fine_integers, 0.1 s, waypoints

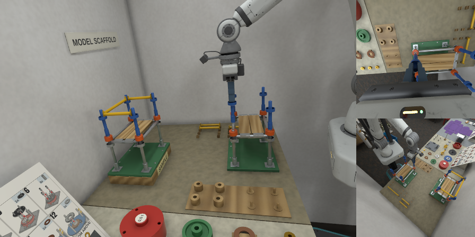R 483 143 1094, 0 0 -100, 27 -96 0, 11. Base. Camera 262 864 1317, 50 -79 -35, -86 -49 -14
48330,14258,109394,31127,4244,-21,1072,0,0,0

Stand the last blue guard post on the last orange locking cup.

48330,14258,106794,31099,4193,22,0,77,0,0
